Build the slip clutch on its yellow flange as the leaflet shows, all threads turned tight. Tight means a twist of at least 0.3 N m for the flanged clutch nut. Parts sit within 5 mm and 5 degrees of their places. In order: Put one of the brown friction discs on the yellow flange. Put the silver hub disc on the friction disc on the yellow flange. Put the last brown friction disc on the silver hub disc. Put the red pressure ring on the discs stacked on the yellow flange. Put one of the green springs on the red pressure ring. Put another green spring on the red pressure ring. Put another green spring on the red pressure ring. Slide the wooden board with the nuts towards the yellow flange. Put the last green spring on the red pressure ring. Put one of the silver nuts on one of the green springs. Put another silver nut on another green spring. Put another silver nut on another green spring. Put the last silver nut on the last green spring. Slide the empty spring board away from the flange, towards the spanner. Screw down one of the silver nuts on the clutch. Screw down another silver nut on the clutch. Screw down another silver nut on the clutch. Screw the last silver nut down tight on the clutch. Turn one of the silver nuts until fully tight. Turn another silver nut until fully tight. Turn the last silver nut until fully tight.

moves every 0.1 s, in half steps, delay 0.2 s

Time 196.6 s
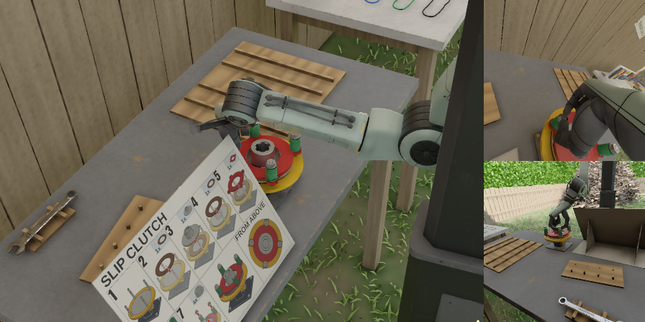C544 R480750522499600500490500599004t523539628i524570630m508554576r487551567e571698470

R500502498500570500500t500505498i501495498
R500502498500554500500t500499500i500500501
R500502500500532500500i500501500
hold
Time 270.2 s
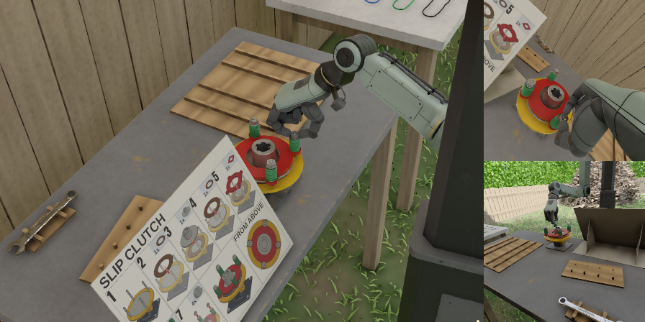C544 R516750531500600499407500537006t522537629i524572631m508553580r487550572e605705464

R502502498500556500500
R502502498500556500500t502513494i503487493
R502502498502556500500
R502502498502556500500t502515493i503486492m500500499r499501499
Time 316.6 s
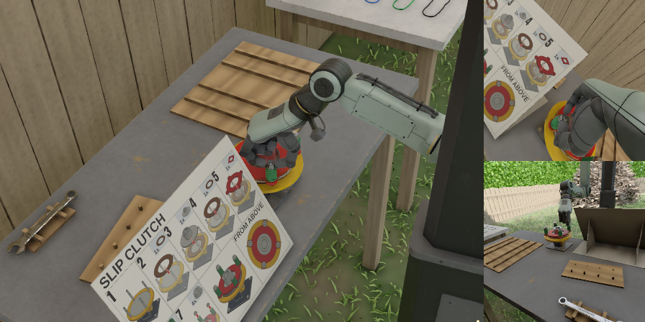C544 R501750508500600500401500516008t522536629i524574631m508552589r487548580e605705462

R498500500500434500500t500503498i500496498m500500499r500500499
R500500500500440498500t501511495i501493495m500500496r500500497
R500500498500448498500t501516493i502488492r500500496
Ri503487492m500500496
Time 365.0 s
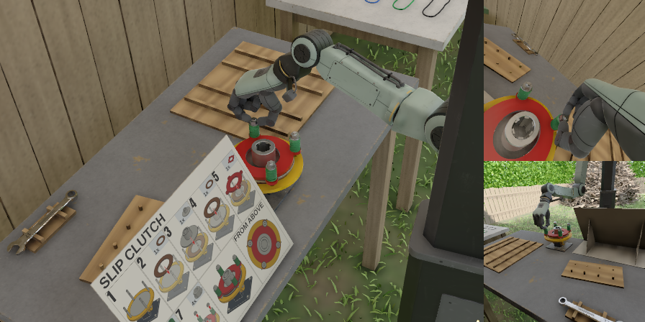C544 R493750545495600502410494544005t521537629i524570630m508553584r487549575e588702478

R500502500500530502500
R500502500502532500500t508526484i505477485m500500497r500501497
R502502502502534500500
R502502502500534500500m500501498r500501497
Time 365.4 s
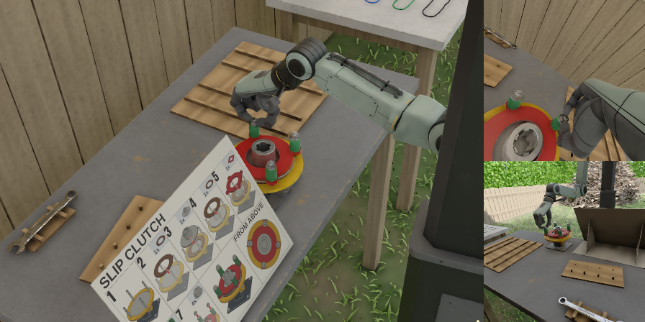C544 R493750545495600503425494565005t518537629i525570630m508553579r487549571e589702475

R502502502500532500500
R502502500500532500500
R502502500500534502500m500501499r499501499
R502502500500530502500
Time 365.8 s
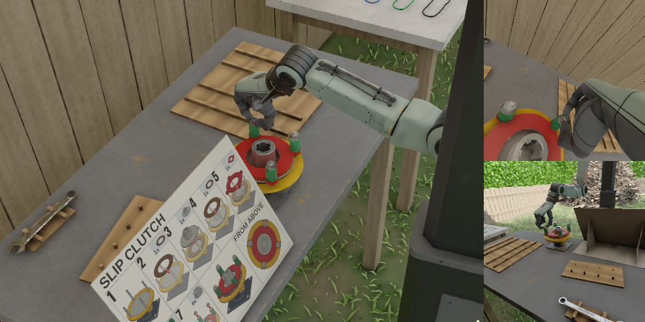C544 R493750545497600505442494582005t516537630i524570631m508554576r487550568e588702473

R502502500500520500500
R502504502500512498500t512527483
hold
hold
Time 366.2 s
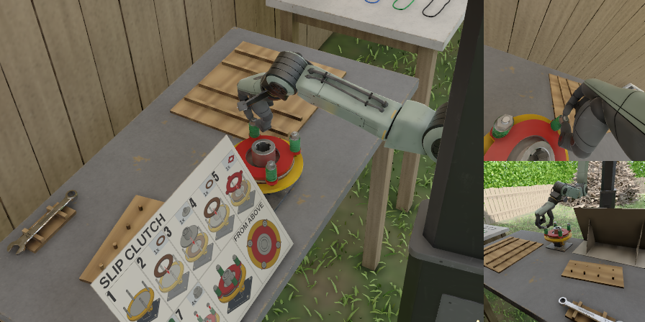C544 R493750545497600505460494591006t516537630i524570631m508554576r486551567e585702473

R500502500500516500500
R500502500500530500500
R498502498502532502500
R498502498502532502500
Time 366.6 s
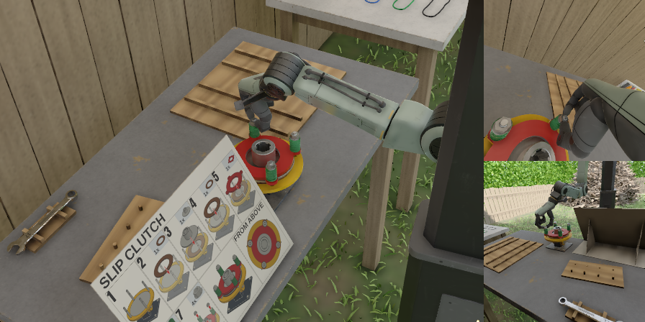C544 R494750545498600505466494594006t519537630i524570631m508554576r486551567e584702474

R496502498500532500500
R496502498500532500500
R496502498500522500500t511527483i505478486
R494502499500510500500
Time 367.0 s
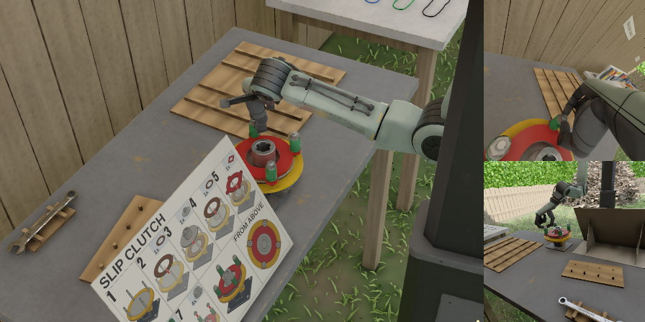C544 R494750545499600506489494599005t518538630i524570631m508554576r486551567e579700474

hold
hold
hold
R488502501500494500500t508521489i503483490
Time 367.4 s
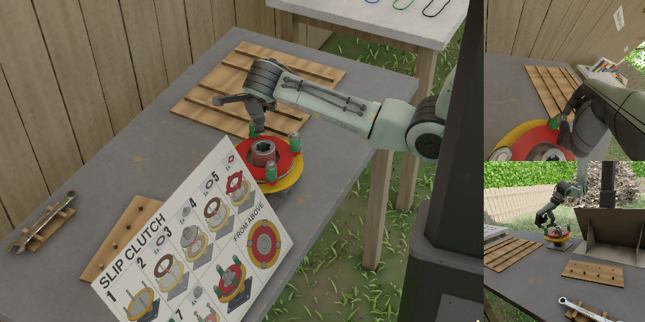C544 R495750545500600506500494600005t519538629i524569630m508554576r486551567e577699475

R488502501500488500500t503507497i501494497
R488502499500486500500t499500500i499500500
R486502499500486500500t499499500i498500500
R490502499500484500500t500499500i500501500
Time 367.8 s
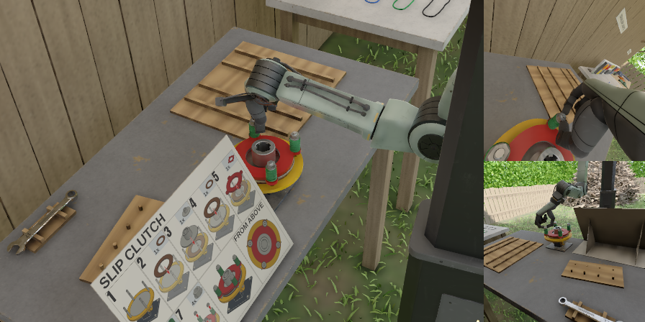C544 R495750545499600506494494600005t520538630i526570631m508554576r486551567e578700475

R494502499500478500500t501499500i500501500
R498502500500462500500t501497499i499503499
R500502500500448500500t502493499i499508499m500499504r500499504
R500500500500442500500t503493500i499508500m500498508r500499506
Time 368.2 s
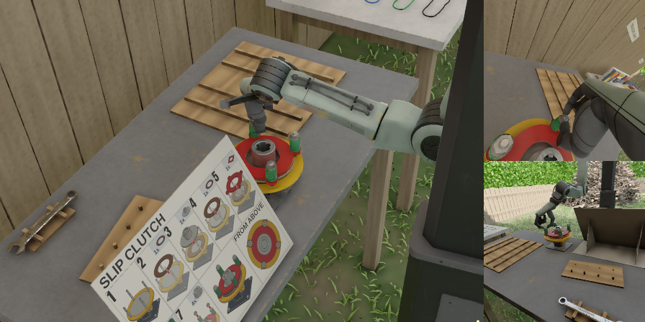C544 R493750545499600506479494598008t519536629i524572631m508554576r486551567e580701474

R498498502500442502500t503497500i499505500m500498509r501499506
R498498502500446502500t502502500m500499509r501499507
R498500502500452502500t501502500i500498500m500500507r501498507
R500498502500470502500t500504500i500495500
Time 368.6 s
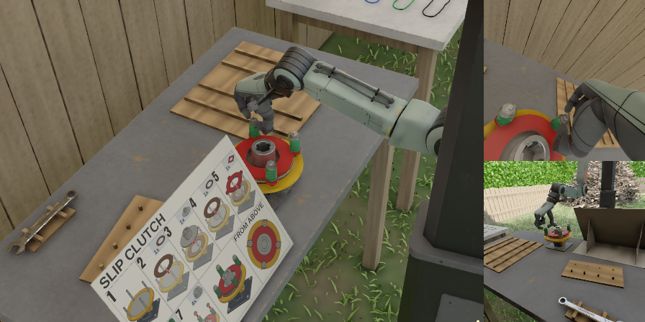C544 R493750545497600505440494580017t522530629i523579630m508552584r486550573e587702473

Rt500505500
Ri501495500
R500500498500500500500i500495500
Rt500498500i500495500
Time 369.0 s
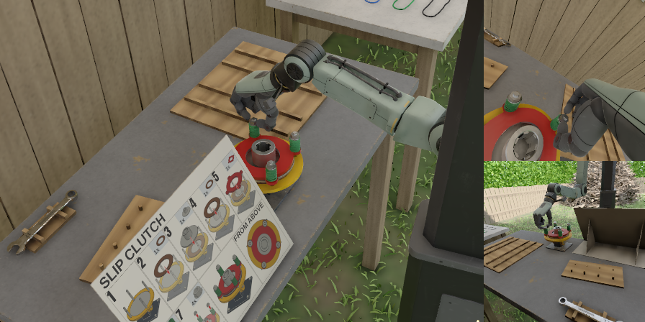C544 R493750545495600504427494568010t522535629i524575630m508552589r487548579e589703474

Ri500495500
Rt501504498i501496497m500500499
Rt502515494i503487492m500500497r500501497
Rt503524488i505480486m500499496r500500496
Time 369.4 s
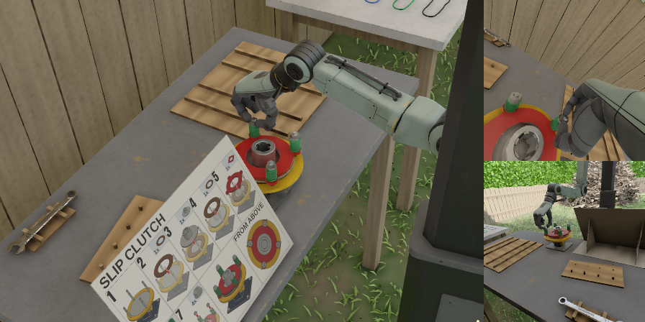C544 R493750545495600504427494568008t522534629i524571631m508552589r487548579e589703474

R500500500500504500500t503525487i505478486m500500496
R500500500500520500500t503526486i505477485m500500496r500500497
R500500500500534500500m500500496r500500497
R500502500502538500500t504526485i505477485m500500496r500500497
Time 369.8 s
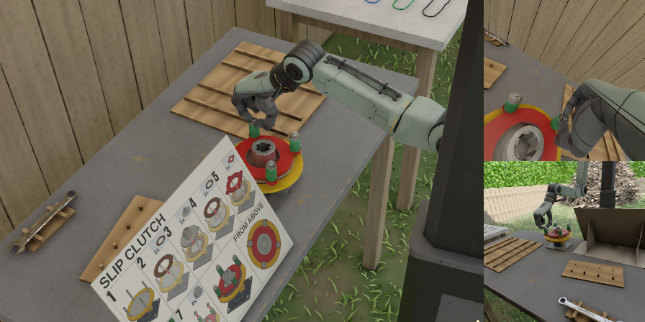C544 R493750545496600504429494570005t522537629i524570630m508552585r487548576e589703474

R500502500502534502500m500500496r500500497
R500502500500532502500t506526485m500500496r500501497
R500502500500532500500
R500502500500532500500m500501497r500501497
